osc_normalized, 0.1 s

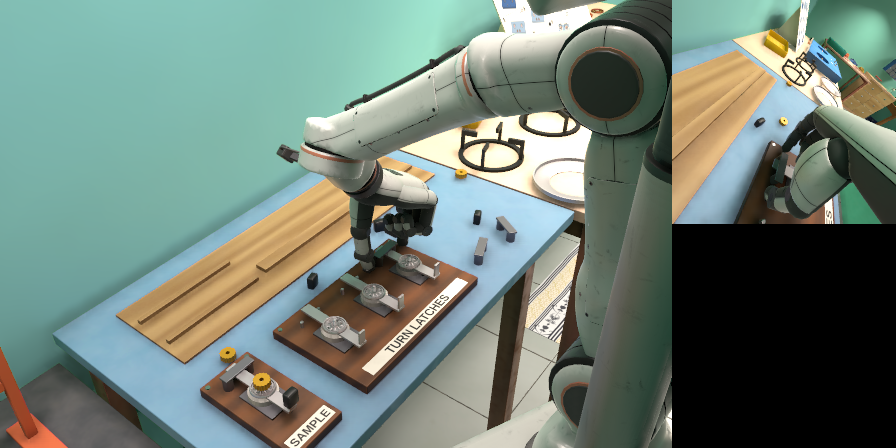R 518 38 38, 0 0 -100, 37 -93 0, 43, tips 21 23 176, 22 113 178, 9 62 101, -14 59 88, -31 56 79. Base. Camera -288 490 736, 75 -34 -57, -44 -90 -4

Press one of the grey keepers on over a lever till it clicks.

[0.000, 0.000, 0.000, 0.000, 0.000, 0.000, 0.38, 0.000, 0.000, 0.000, 0.000, 0.000, 0.000, 0.000, 0.000, 0.000, 0.000, 0.000, 0.000, 0.000, 0.000, 0.000, 0.000, 0.000, 0.000]
